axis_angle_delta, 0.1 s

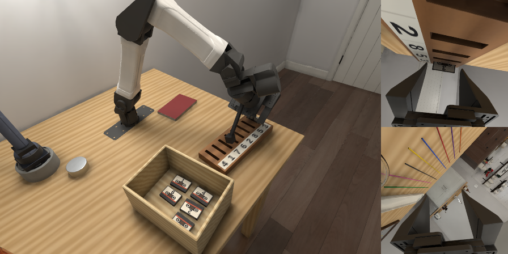R 280 -299 116, 86 8 -50, 24 80 55, 75. L 444 510 41, 12 71 -70, -99 17 1, 75. Camera 613 -20 493, -47 57 -67, 80 59 -6

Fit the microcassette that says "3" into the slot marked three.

left position: -0.1 -0.1 0.9; rotation: -0.82 0.46 -0.34 0.8; gripper: 7.5
